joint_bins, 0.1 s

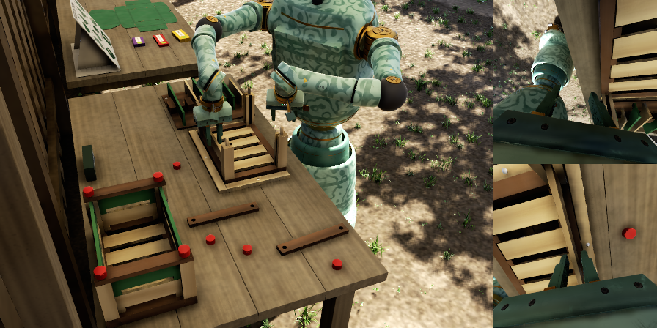R joints 110 3 -108 56 -103 95 141, 621 -28 63, 0 0 -100, 87 -50 0, 24. L joints 100 38 -85 107 147 -105 137, 419 94 105, -38 -27 -89, 57 -82 1, 54. Torso joints 218. Base. Camera 1506 848 869, -62 -52 -59, -64 77 0

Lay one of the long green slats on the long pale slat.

131 128 128 128 129 131 126 55 128 128 128 128 128 128 128 126 128 128 128 128
